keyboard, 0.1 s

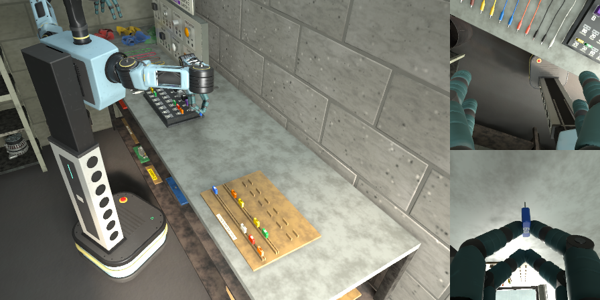R -99 860 1357, 25 89 -39, 87 -3 50, 1, tips 19 -7 130, 19 10 131, -19 5 130, -19 -4 130. L -571 567 1776, 0 100 0, 82 0 -58, 112, tips 19 66 131, 19 -66 131, -19 -66 131, -19 66 131. Base. Camera 1828, 1 63 78, 100 -1 0

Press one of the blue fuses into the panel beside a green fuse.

R> a16 w18 x1
